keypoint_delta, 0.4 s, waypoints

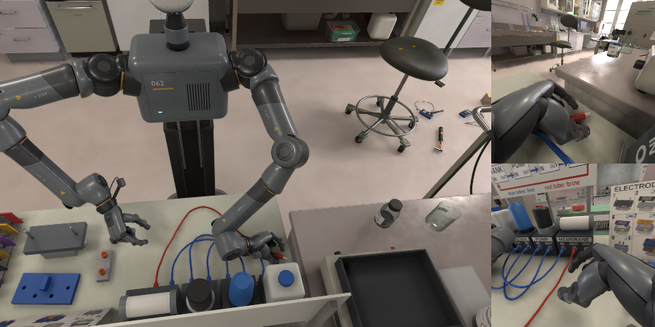R -280 984 469, 67 74 4, 5 1 -100, 19, tips 26 20 124, 26 72 125, 6 40 65, -13 38 59. L 175 1075 453, 60 75 -27, -42 1 -91, 23, tips 26 -17 124, 26 -72 125, 6 -40 65, -13 -38 59. Base. Camera 1937, 5 78 62, 100 -6 0

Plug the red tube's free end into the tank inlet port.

R500500500500500505500500496t501500500i500500500m500500500r500500500 L494500495509500512501500506t499496500i500499500m500500500r500500501 B500500500
